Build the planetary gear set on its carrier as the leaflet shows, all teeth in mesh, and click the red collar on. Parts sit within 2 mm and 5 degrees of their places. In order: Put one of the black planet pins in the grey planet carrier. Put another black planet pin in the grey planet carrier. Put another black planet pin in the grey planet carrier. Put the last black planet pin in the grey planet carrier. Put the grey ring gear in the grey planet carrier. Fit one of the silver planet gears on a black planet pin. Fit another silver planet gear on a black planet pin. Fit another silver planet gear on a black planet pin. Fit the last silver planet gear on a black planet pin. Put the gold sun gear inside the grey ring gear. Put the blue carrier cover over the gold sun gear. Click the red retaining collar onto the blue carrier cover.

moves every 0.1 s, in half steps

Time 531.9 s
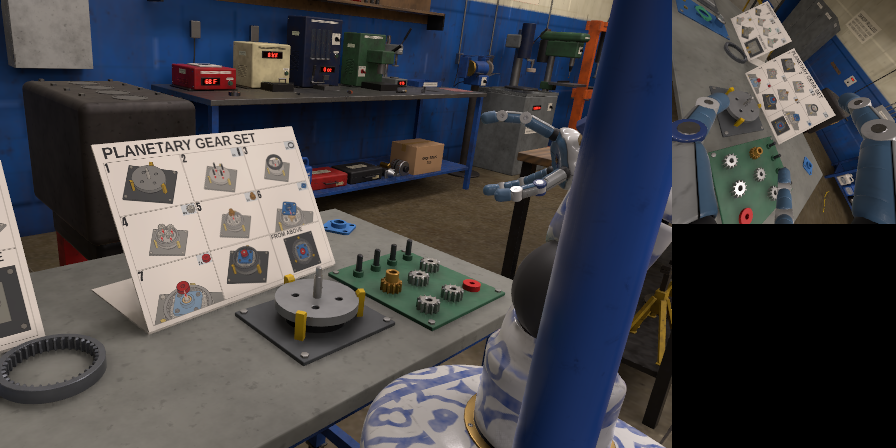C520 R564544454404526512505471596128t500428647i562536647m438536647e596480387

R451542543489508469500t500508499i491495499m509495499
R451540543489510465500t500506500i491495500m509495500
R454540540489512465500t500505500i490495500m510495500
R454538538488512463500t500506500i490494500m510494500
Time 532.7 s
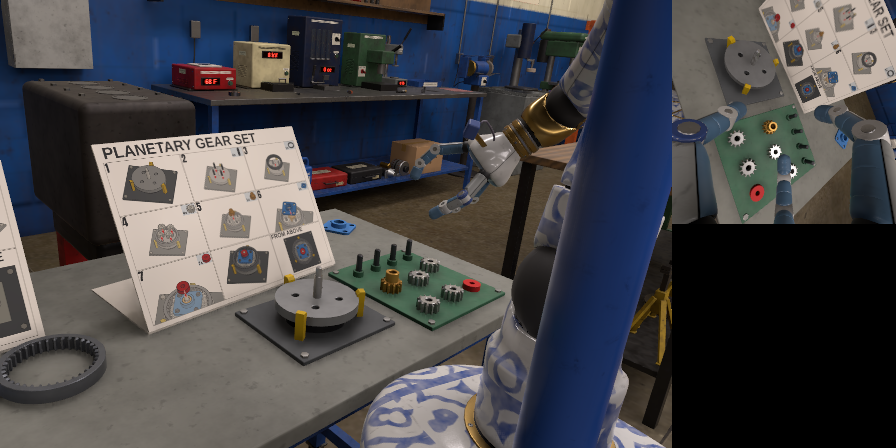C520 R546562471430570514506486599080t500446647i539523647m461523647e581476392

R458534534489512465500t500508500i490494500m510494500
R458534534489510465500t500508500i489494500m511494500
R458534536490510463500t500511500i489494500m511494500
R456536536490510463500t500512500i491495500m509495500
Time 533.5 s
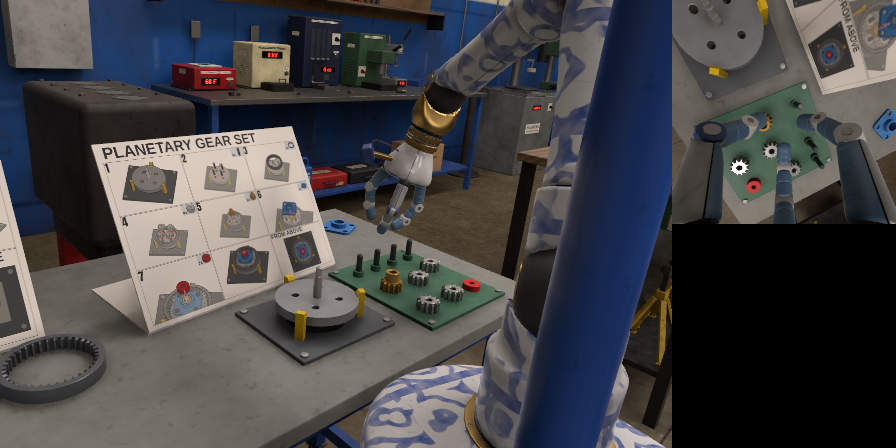C520 R528580487473596506515498599036t500469646i520512646m480512646e572482413

R445556547490510463500t500505500i501500500m499500500
R454552542492510463500t500502501i505503502m495503502
R469538527493510469500t500499501i504503502m496502502
R482526514494506477500t500500501i503502501m497502501
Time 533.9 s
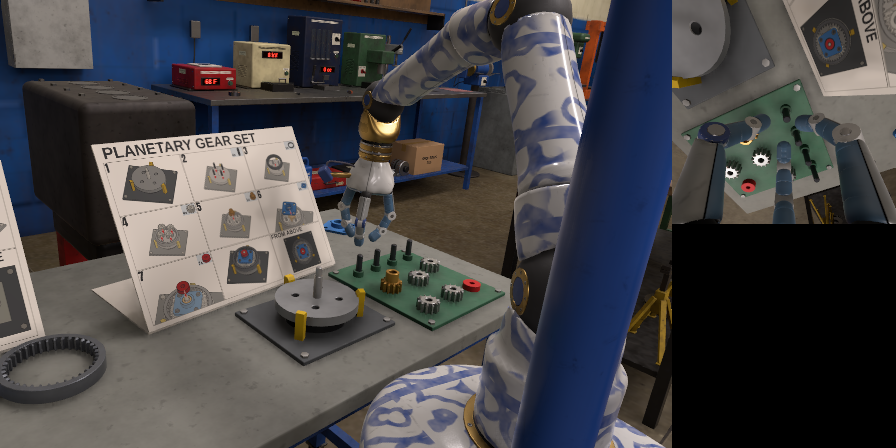C520 R520589494496600500521500598032t500474646i520512646m480511646e559491428

R494512503497504488500
hold
hold
hold
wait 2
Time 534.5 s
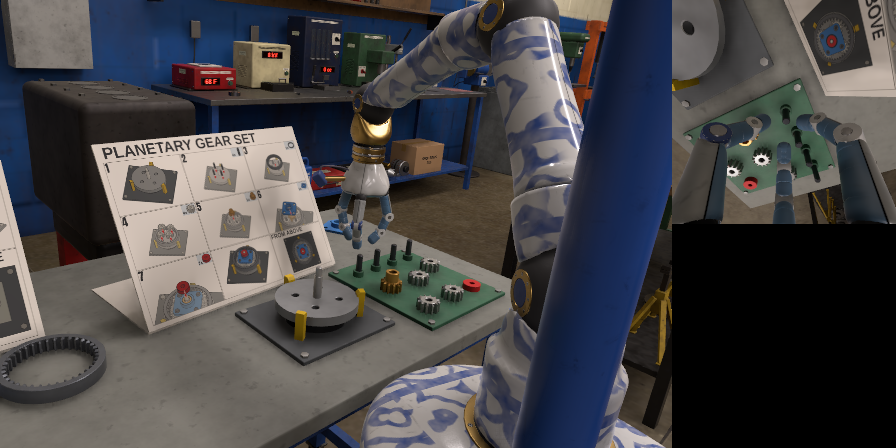C520 R520590494500600500522500598034t500474647i521512646m479512646e556493430

hold
R504516504t500506500i496498500m504498500
R505532507
R505540507t500506500i496498500m504498500
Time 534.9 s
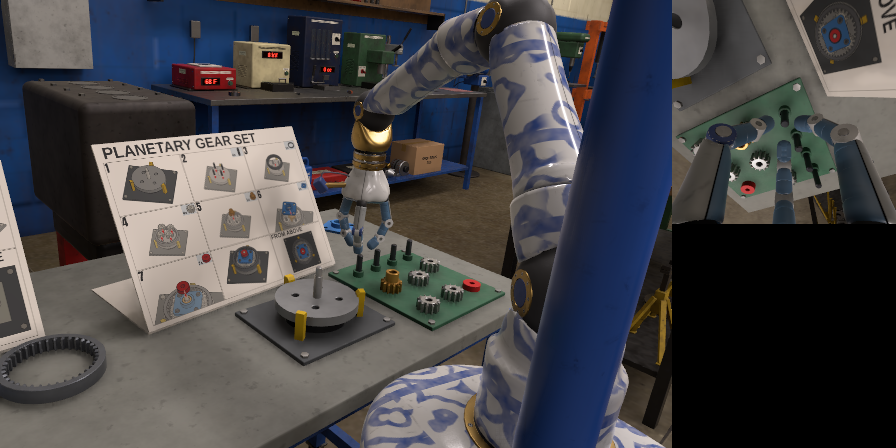C520 R520594495500600500522500598026t500479647i518511646m482511646e556494431

R504536504t500506500i496497500m504498500
R502528502t500506500i496497500m504498500
R502522500t500506500i496497500m504497500e505510511
R500512500t500506500i496498500m504497500
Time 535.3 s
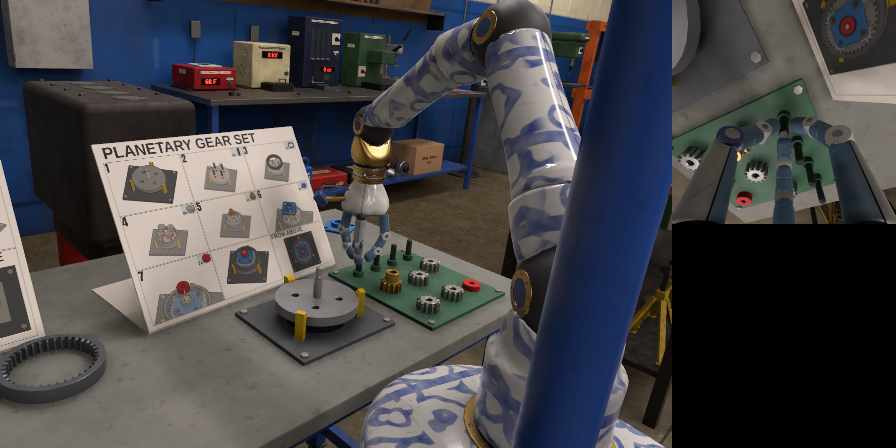C520 R521600495500600500522500598015t500487647i514508647m486508647e556497434

Rt500506500i496498500m504497500
Rt500506500i496498500m504498500
Rt500501499i495497500m505498500
Rt500504497i495497497m505497497
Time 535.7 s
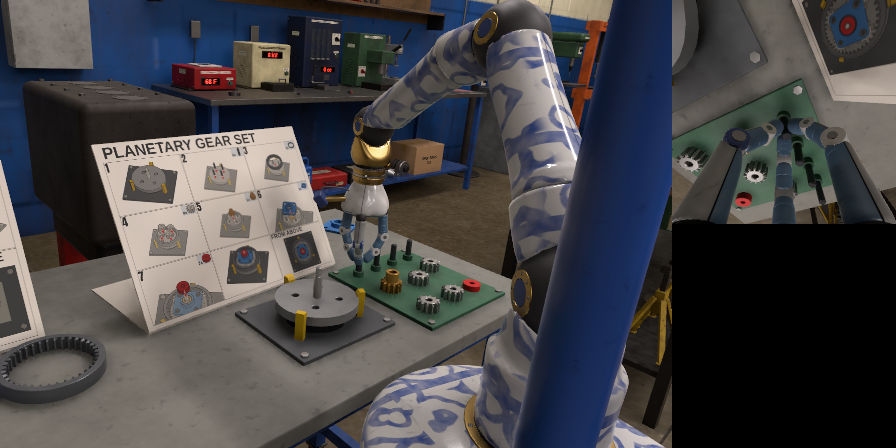C520 R521600495500600500522500598009t500490647i512507648m488507648e556497434

Rt500509495i490494494m510494494
Rt500512494i486492491m514492491
R500498500
R500488500
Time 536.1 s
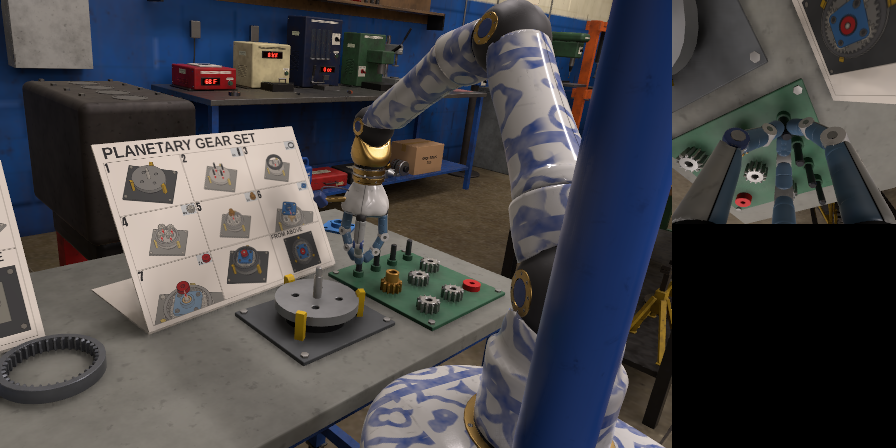C520 R521600495500600500522500598006t500492646i511506647m489506647e556497434

R500476496
R502464476
R503458452
R502458424
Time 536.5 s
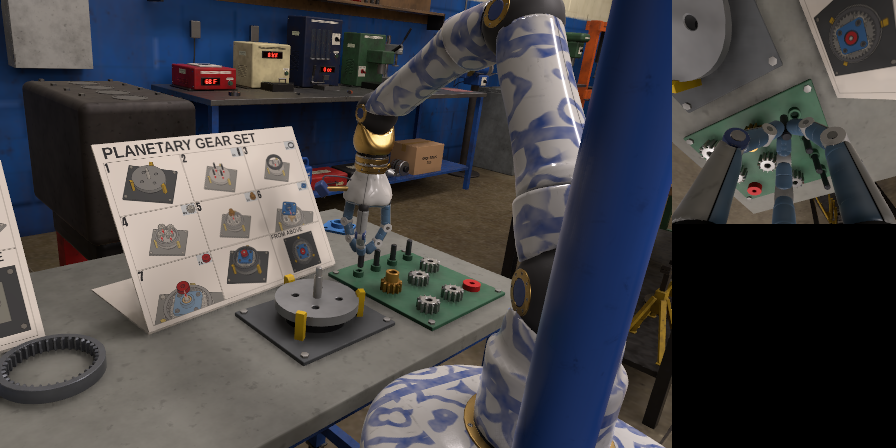C520 R521592489499600500522500598006t500492646i511506647m489506646e557492429

R501466408
R496470399
R488472398
R474474399
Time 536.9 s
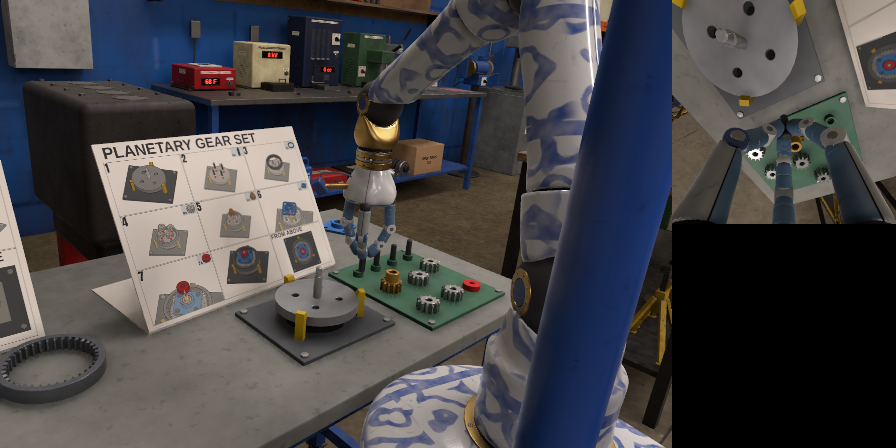C520 R520587471499600501522499598006t500492646i511506647m489506646e558481413

R461474404
R447474412
R440476420
R437484425
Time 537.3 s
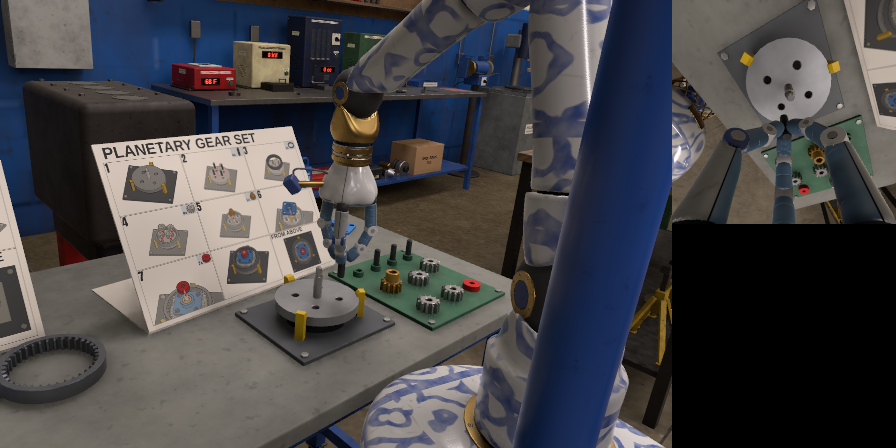C520 R510582453500600501522499598006t500492646i511506647m489506646e555476400

R444492436
R462504456
R480510478
R493510491
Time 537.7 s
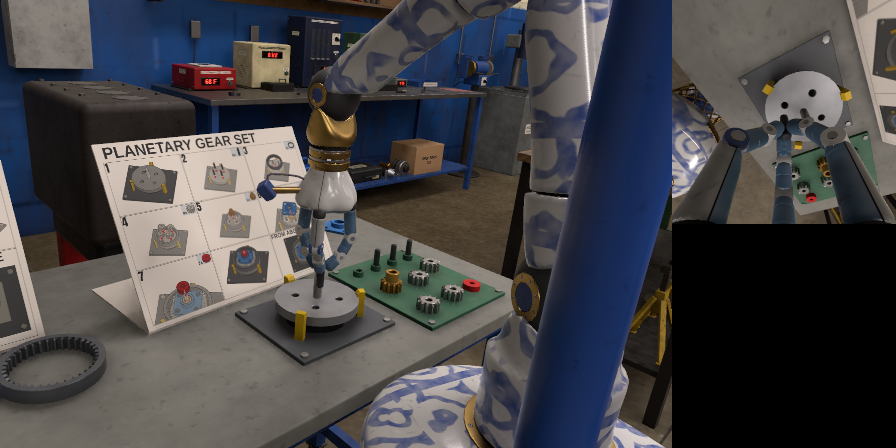C520 R501582443500600500522500598006t500492646i511506647m489506646e553476397

hold
hold
hold
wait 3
R496514498508500501500
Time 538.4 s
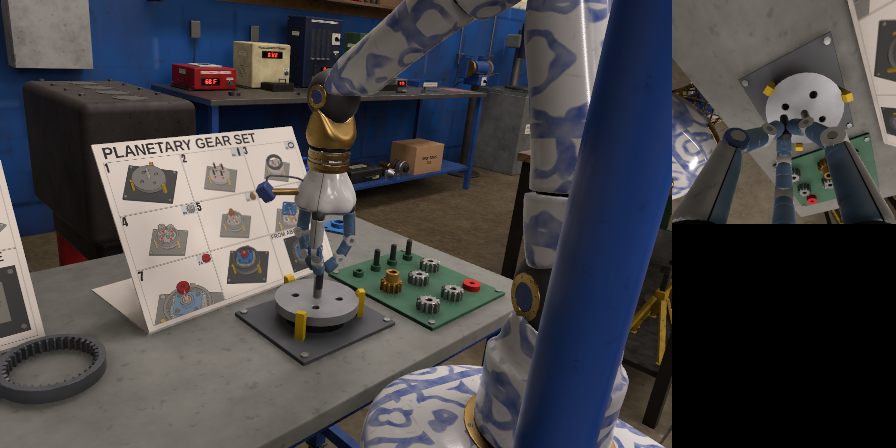C520 R501583443500600500522500598006t500492646i511506647m489506646e553476397

R494530497514500499500t500509495i486493491
R496536498512500499500
R500530500
R500522500
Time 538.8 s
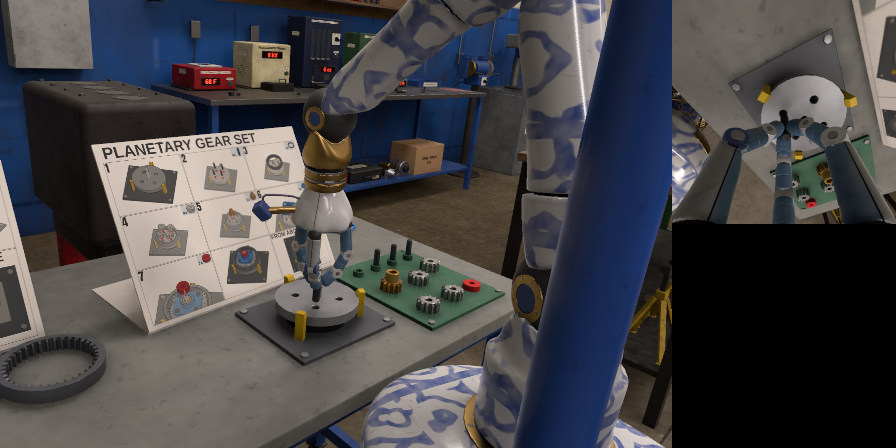C520 R501589443500600507522493597006t500491646i511506646m489506646e551476399

R500516500
R500514500
R500512500
R500512500
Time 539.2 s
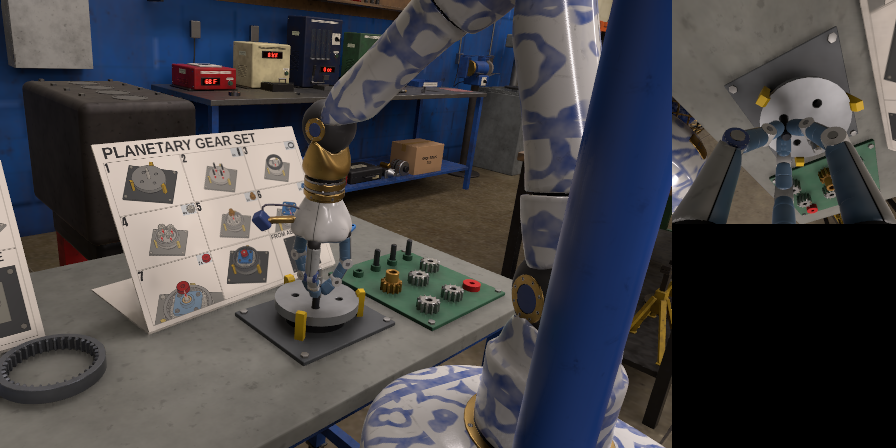C520 R501592443500600507522493597006t500491646i511506646m489506646e550477401

R502514500
R502512500e503504512
R500510500
hold
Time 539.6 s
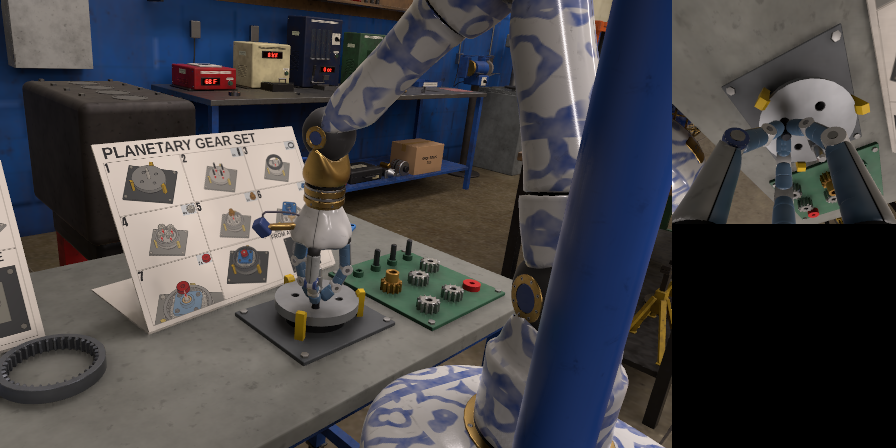C520 R501595443500600507522493597006t500491646i511506646m489506646e550478403

R500502500
hold
hold
Rt500505498i493496496m507496496
R500500500t500500501i499500500m501500500
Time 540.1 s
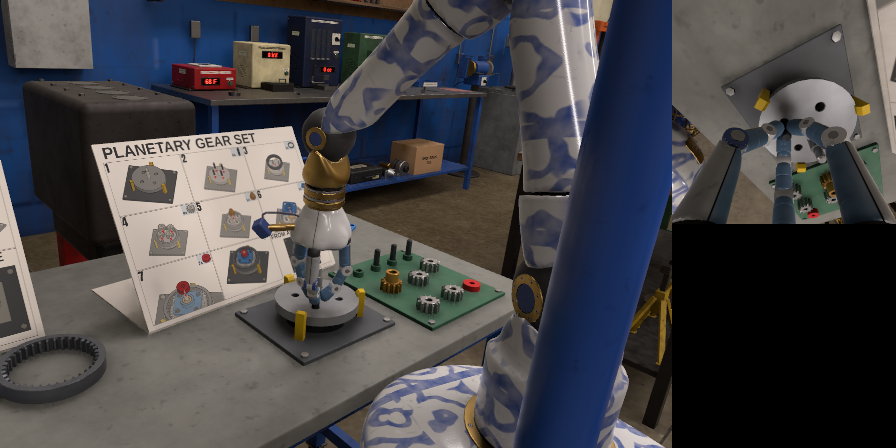C520 R501595443500600507522493597007t500491646i511506646m489506646e550478403

R500498500t500499500i501500500m499500500
R500496500t500499500i501501500m499501500
R502486500t500498499i501501499m498501499
R502472502t500497499i502501499
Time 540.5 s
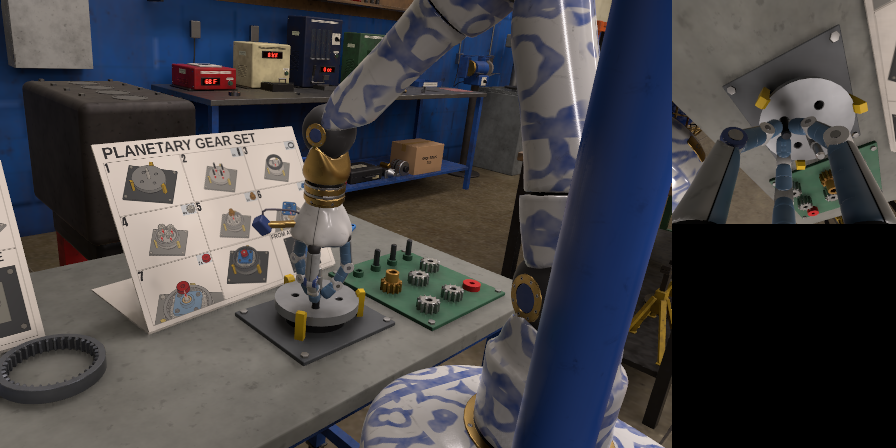C520 R501593443500600507522493597012t500489647i513507646m487507646e550478402

R501448510t500490500i507504500m493504500
R501432526498500500500m494503500
R506442559i504502500m496503500
R511466590496500500500i501501501
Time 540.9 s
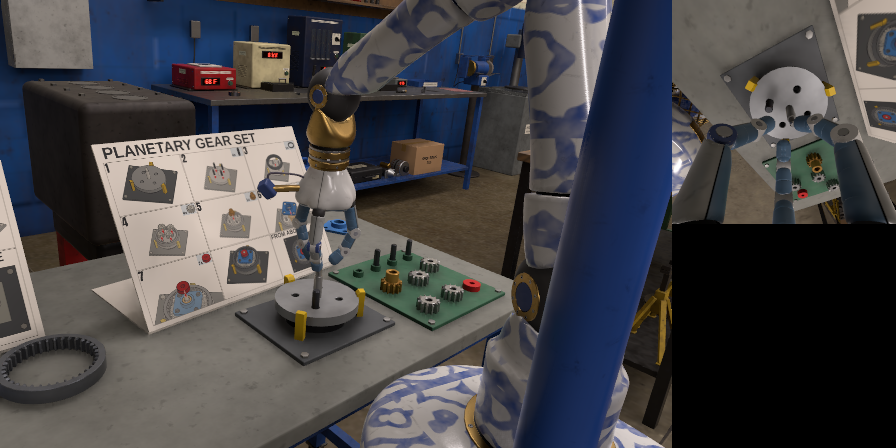C520 R502581451500600506522494597026t500479647i519511646m481510646e553476399

R515494606496500500500t500499500
R519512608496500500500
R526520605
R536524602498500500500
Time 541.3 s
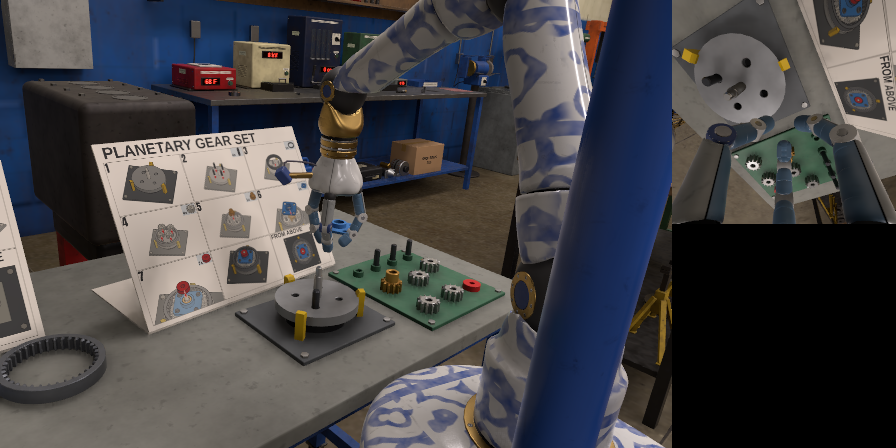C520 R506584473500600503522497598027t500479647i519511647m481511646e553483414

R546524597
R557524596500500500500
R565524589500500500500e526538557
R570524581
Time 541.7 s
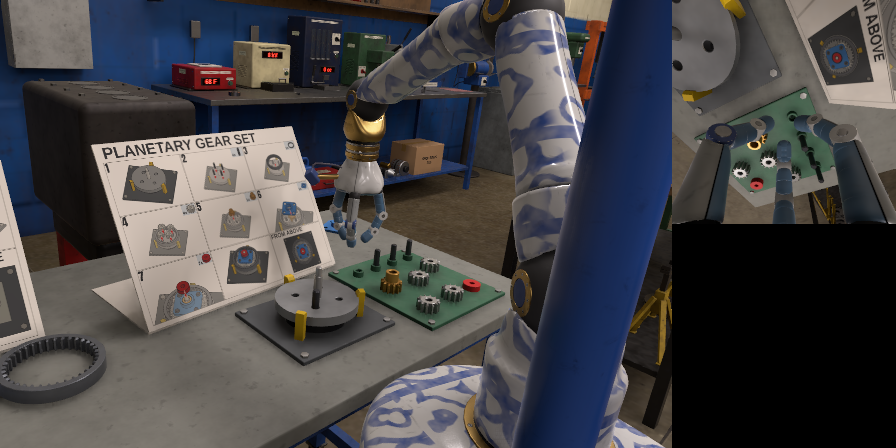C520 R518589492500600501522499598027t500479647i519511647m481511646e556491427

R569524573500500500500
R560524562
R542524544500500500500
R524520524500500500500
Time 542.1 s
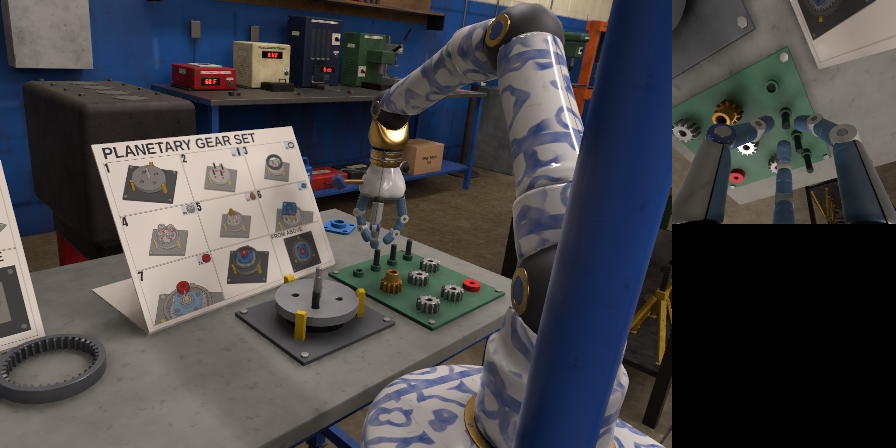C520 R529594503500600500522500598027t500479647i519511647m481511646e560498435

R509510509
R502502502
hold
R500500500
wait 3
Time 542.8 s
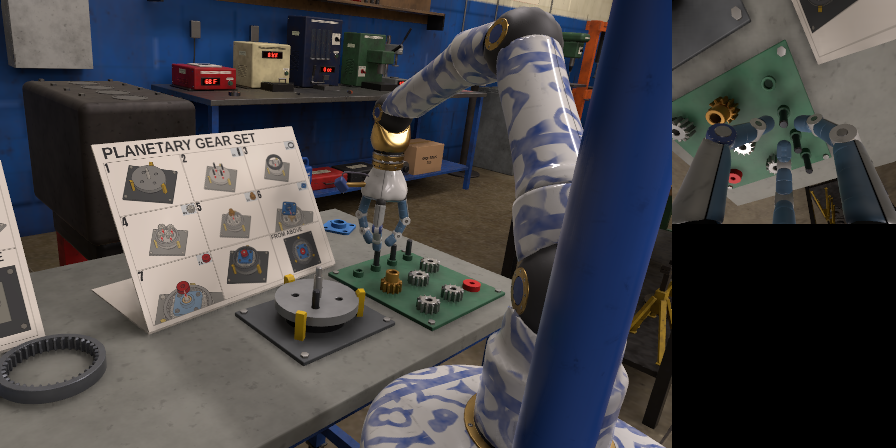C520 R530595504500600500522500598027t500479647i519511647m481511646e561499436

R500512500t500505500i495497500m503498501
R500524500
R500528500t500506500i495497499m504498500
R500524498t500505500i495497500m505497500
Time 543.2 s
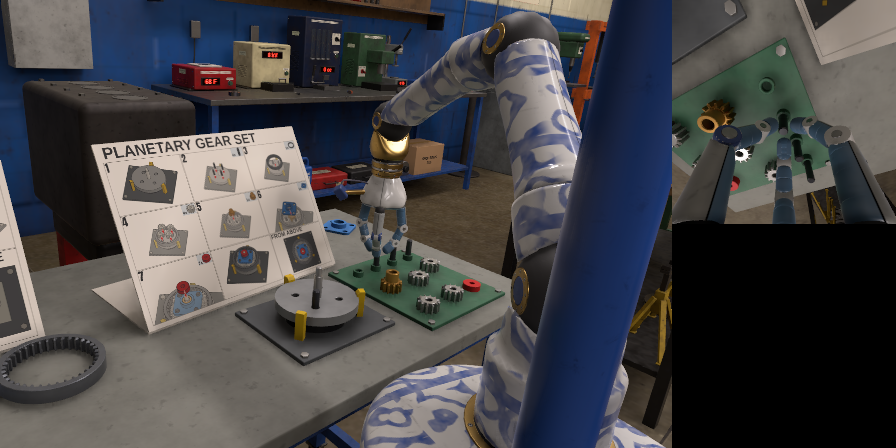C520 R530599504500600500522500598017t500485647i514508647m485509647e560500437

Rt500505500i495497500m505497500
R500504500t500506500i495497500m505497500
Rt500506500i495497500m505497500
Rt500502499i496498498m503498498
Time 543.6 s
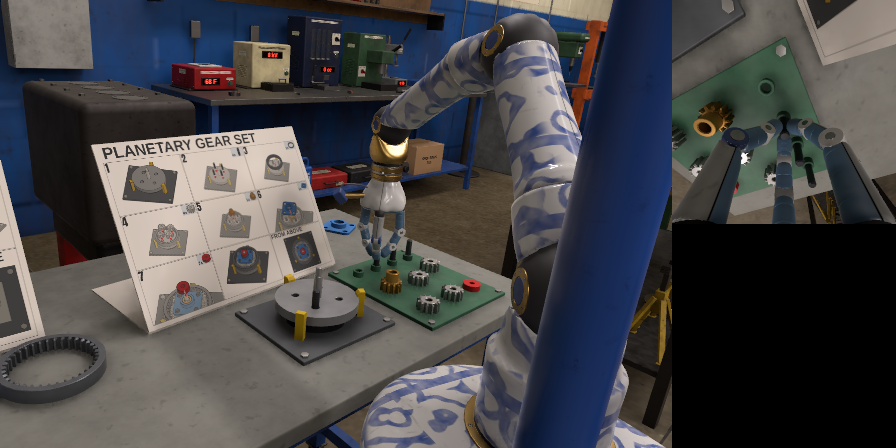C520 R530600504500600500522500598009t500489648i510506648m488507648e560501438

Rt500505496i491495494m508495495
R500498500t500510494i486492491m513492492
R500488500t500511494i486491491m515492491
R498474496500498500500
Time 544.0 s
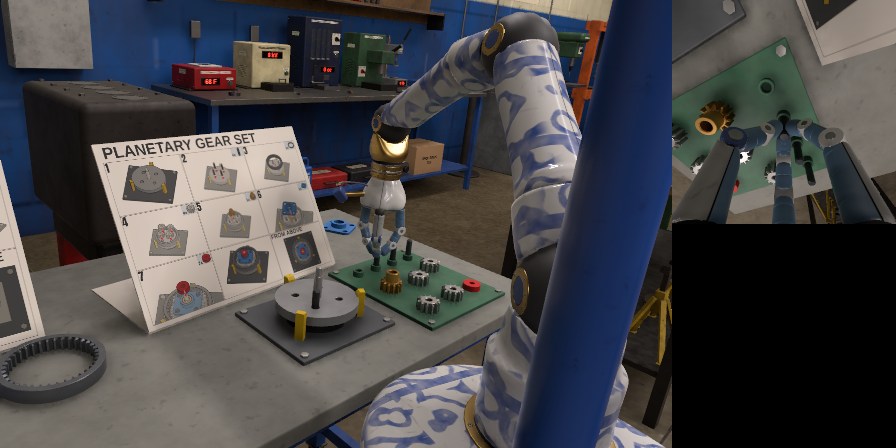C520 R530599504500600500522500598007t500489646i509505647m489506647e560500438

R484464478500492500500
R468462457500486500500m514493492
R452464435500484500500i486492491
R442470420498482500500
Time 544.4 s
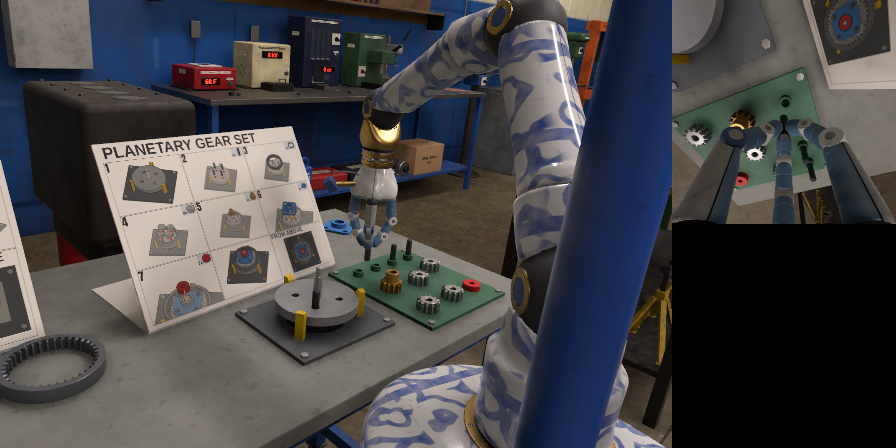C520 R523591494500600501512499599007t500490646i509505647m489506647e559494431

R435476411498482500500e487464454
R437480411498482500500e488468457
R437480411498480500500e486470458
R434478413498478500500
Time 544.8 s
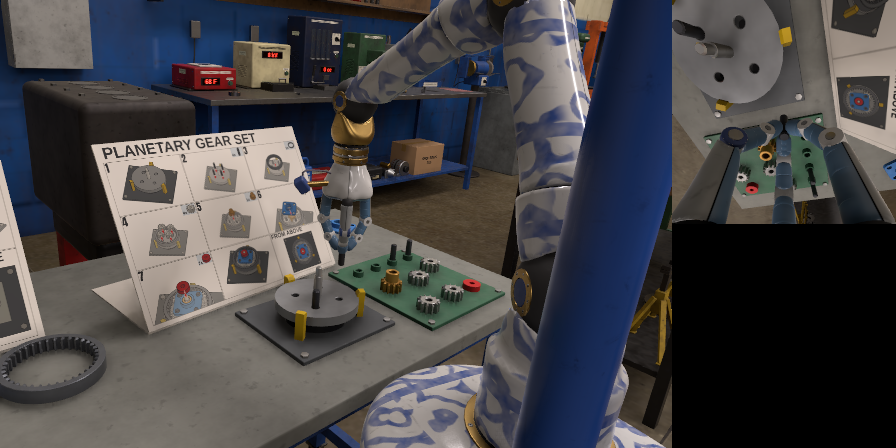C520 R509587475500600500498500600007t500490646i509505647m489506647e556487422

R434480413498480500500
R438482413498484500500
R442484418500486500500
R449486429500486502500
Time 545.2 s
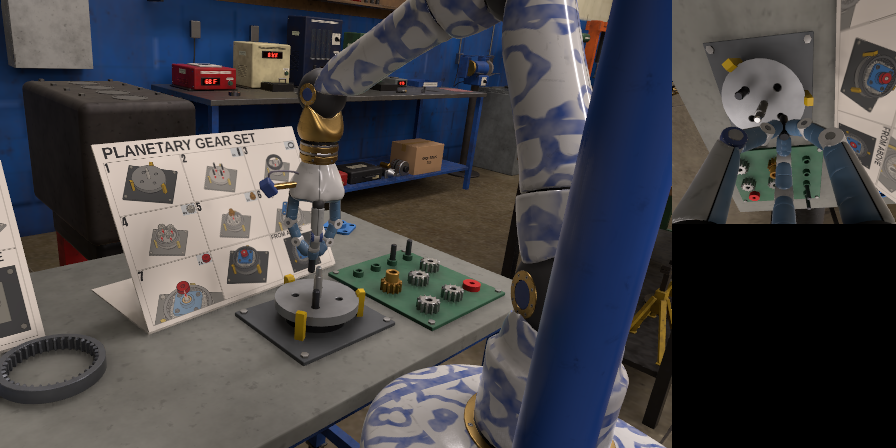C520 R496583458500600501486499599007t500490646i509505647m489506647e551482413

R463492450498488502500
R479498472498490500500
R489500487
hold
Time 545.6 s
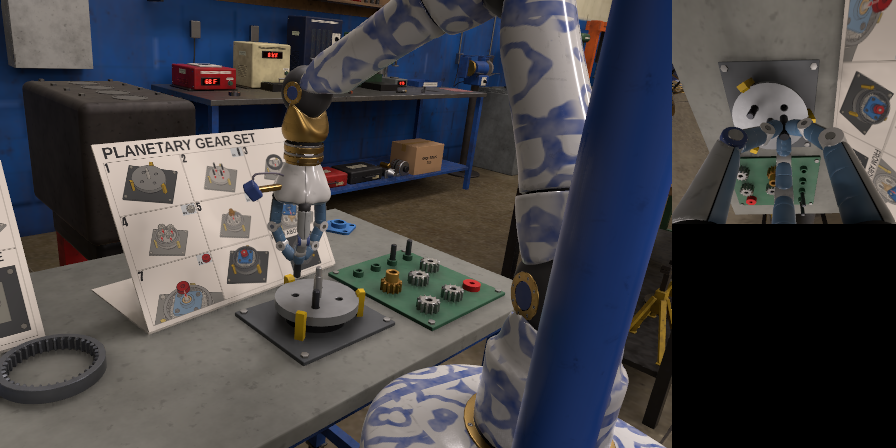C520 R492583453500600500481500598007t500490646i509505647m489506647e550481410

hold
hold
hold
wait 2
R500514500
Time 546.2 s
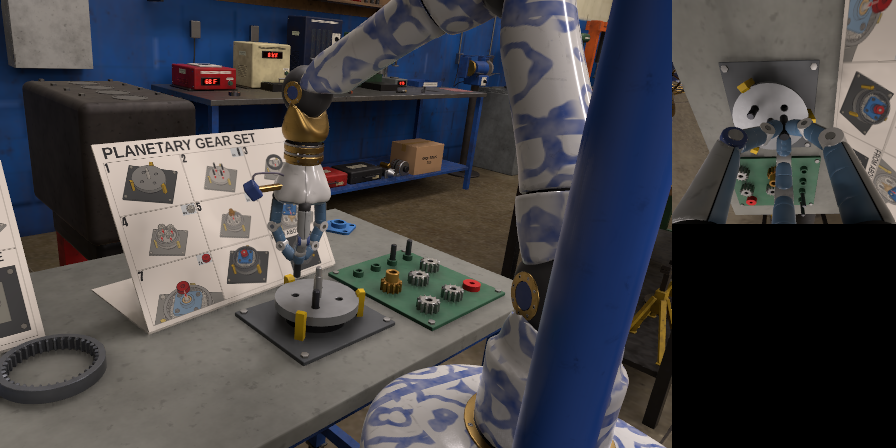C520 R492583453500600500481500598007t500490646i509505647m489506647e550481411

R498528498502500500500
R498534498
R500528498
R502520502
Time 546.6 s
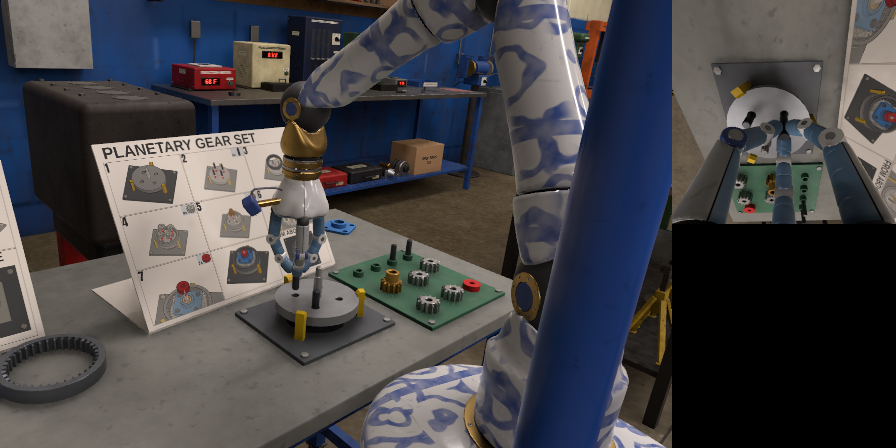C520 R492588452500600501481499598007t500490646i509505647m489506647e548482413

R500516500
R500514500
R500514500
R500514500
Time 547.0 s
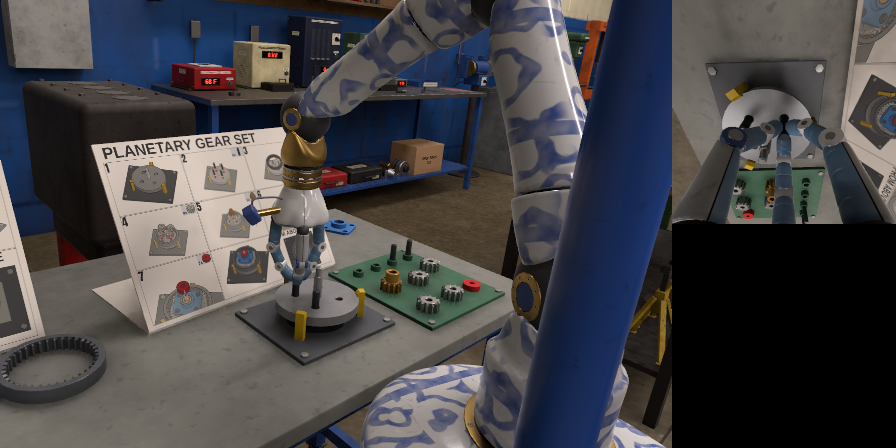C520 R492592453500600501481499598007t500490646i509505647m489506647e547484414

R500512500
R500510500
R500510500
hold
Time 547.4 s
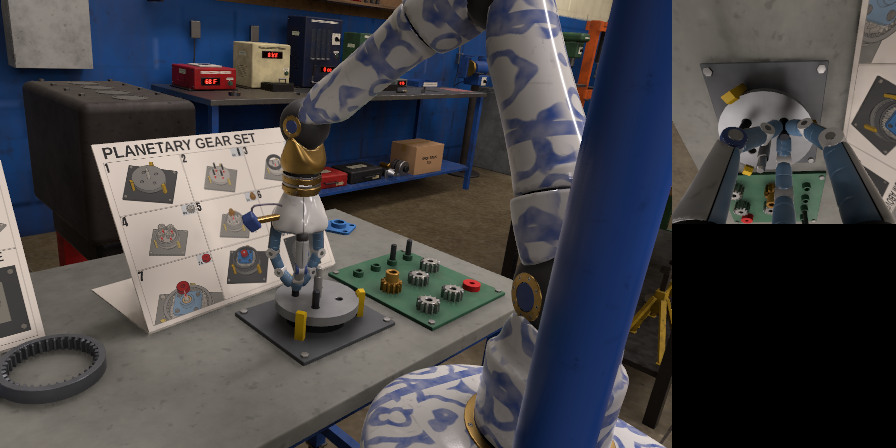C520 R492595453500600501481499598007t500490646i509505647m489506647e547484416

R500502500
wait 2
Rt500505497i493496496m507496496
R500498500t500501500i499500500m501500500
Rt500499500i501500500m499500500
R500494500t500498500i501501500m499501500
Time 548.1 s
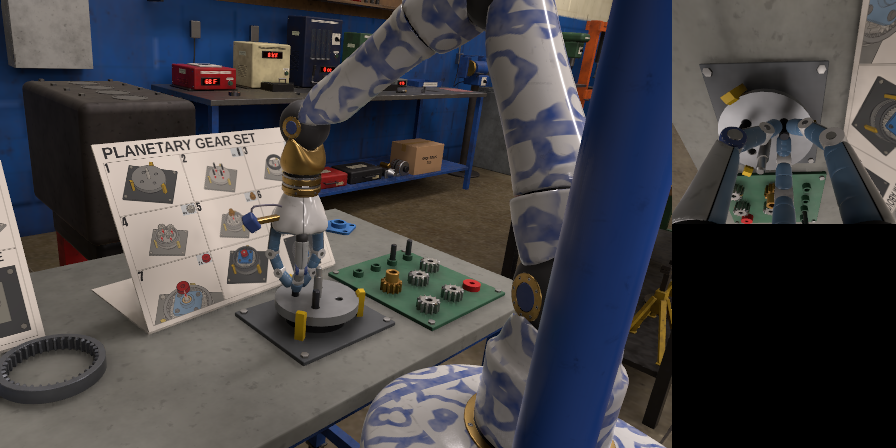C520 R492595452500600501481499598009t500488647i510506647m488507647e547484415

R500484500t500498499i501501499m498501499
R502470504t500498499i502501499
R510452521500506500500t500492500i507504500m493504500
R518442544500512500500m495503500e521494496
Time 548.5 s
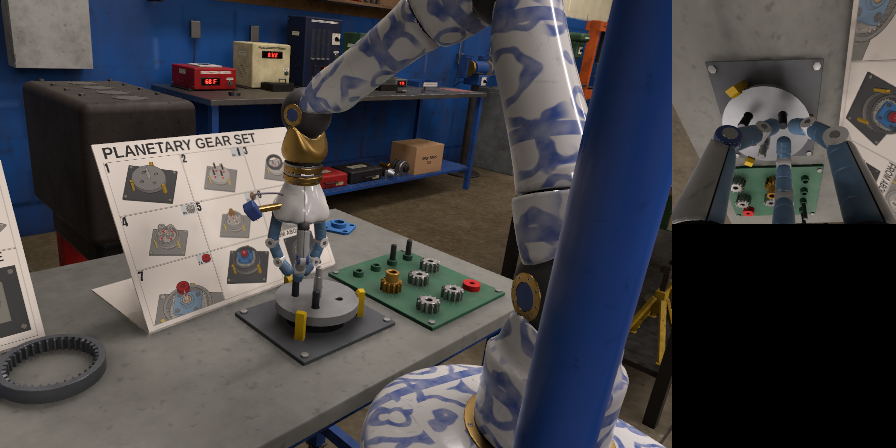C520 R493589454500600501482499598016t500484646i513508646m485508646e548483413

R529458573500516500500e520508518
R539484596500516500500
R545504607500516500500
R548512605500516500500
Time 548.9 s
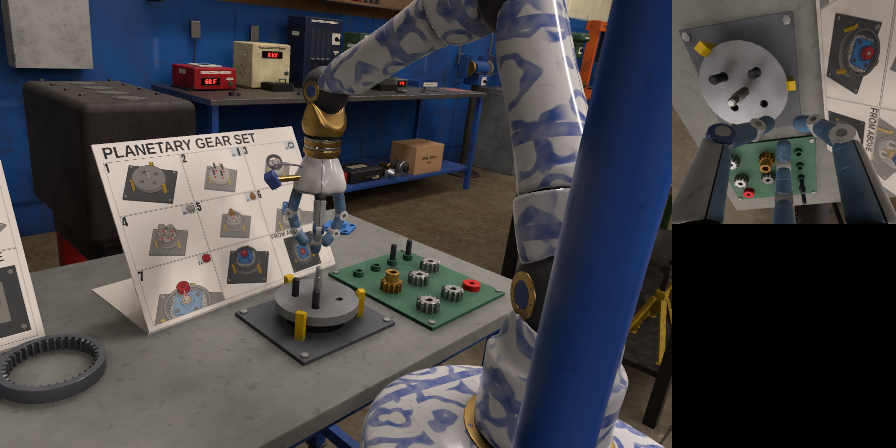C520 R500584472500600501493499600026t500479647i518510647m482510646e552486420

R556516602500518500500
R565518597500518500500
R573518590500518500500
R580518582502518500500
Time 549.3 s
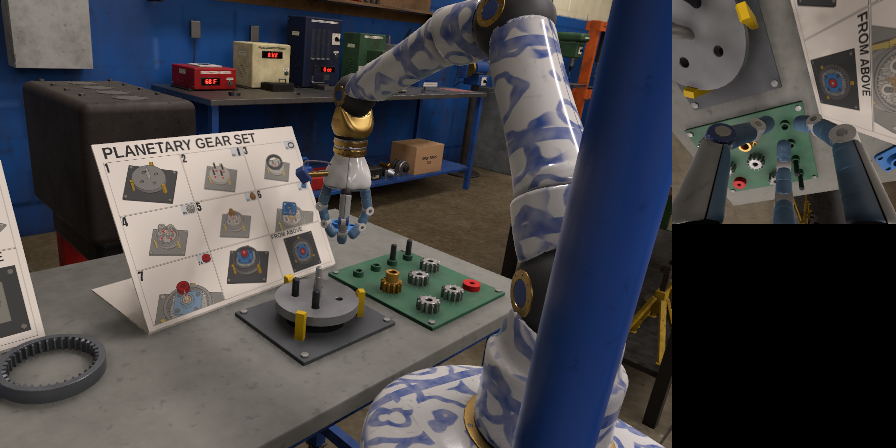C520 R513587492500600499506501600026t500479647i518511647m482510646e555493430

R587516575502516500500
R590516569502514500500e537530534
R586520563500512500500
R577522556500510500500
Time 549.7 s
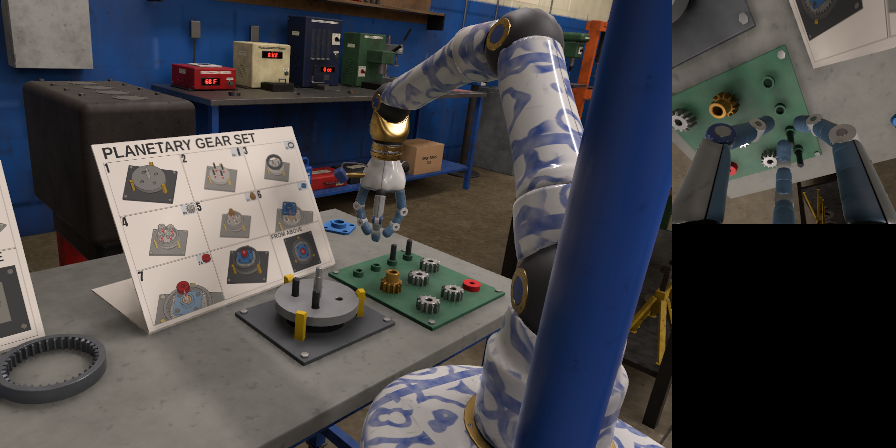C520 R531591507499600499517501599026t500479647i518511647m482510646e562500437

R554520540502510498500
R530516521502508498500
R513510509
hold
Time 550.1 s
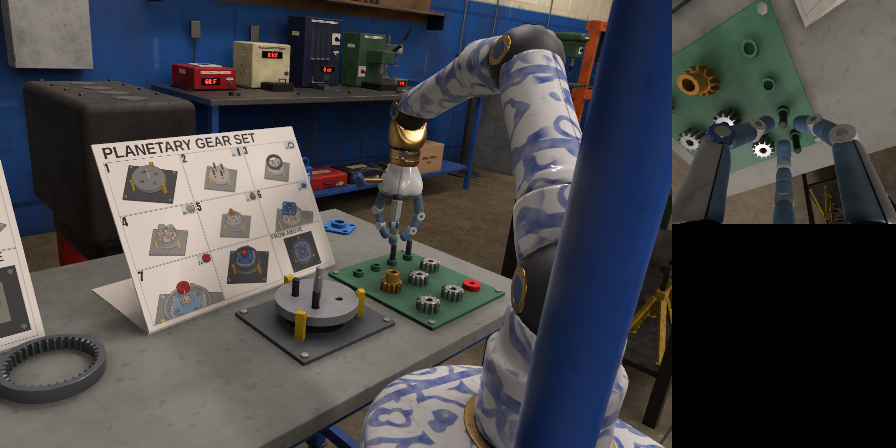C520 R539594512500600500522500598026t500479647i518511647m482510646e564504440

hold
hold
hold
hold
hold
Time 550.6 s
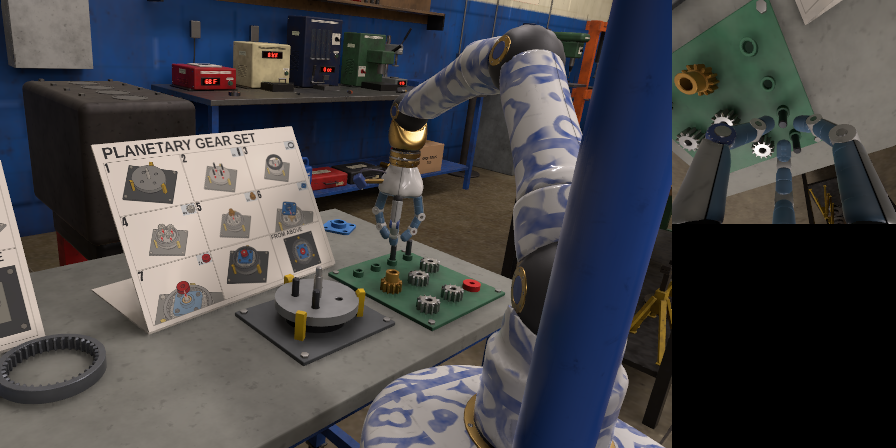C520 R539595512500600500522500598026t500479647i518511647m482510646e564504440

R500512498t500505500i495497500m504498500
R500524496
R500528498t500505500i495497499
R500522498t500505500i495497499m504498500
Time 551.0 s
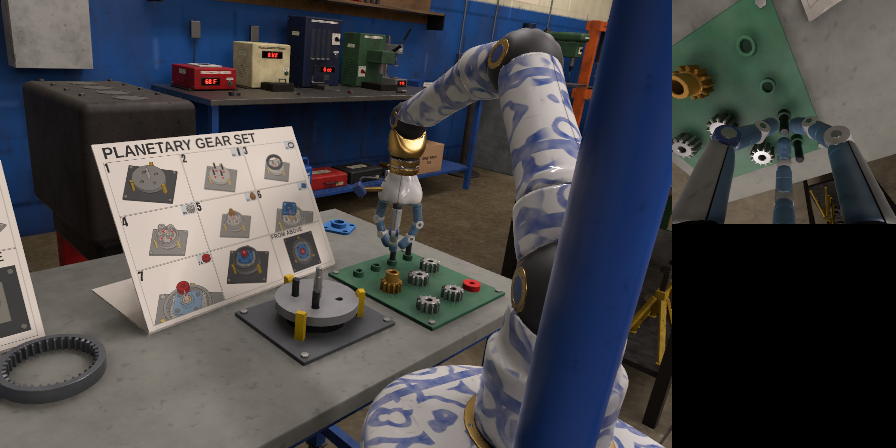C520 R539599512500600500522500598016t500484647i513508647m485509646e564505441

R500512500t500505500i495497500m504498500
Rt500505500m504498500
Rt500505500i496498500m504498500
Rt500502499i497498498m503498499
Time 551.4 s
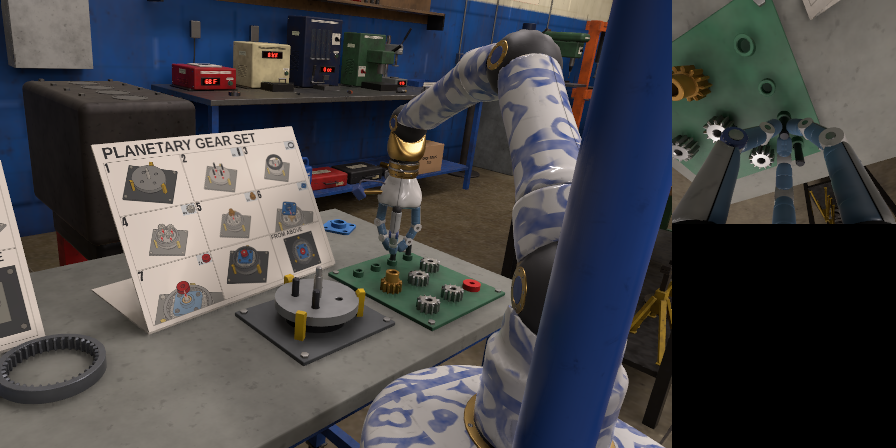C520 R539600512500600500522500598009t500489647i510506648m488507647e564505442

Rt500506496i491495494m508495495
R500498500t500509494i487492491m513492492
R500488500t500510494i486492491m513492491
R496474496i487493492m513493492
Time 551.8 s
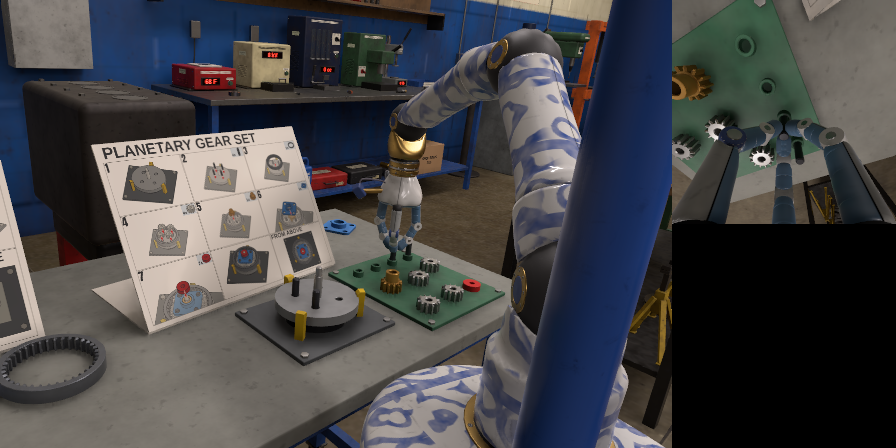C520 R539599512500600500522500598007t500489646i509505646m489506646e564505441

R487464473
R473460445500502500500
R462464420
R455470407498502500500
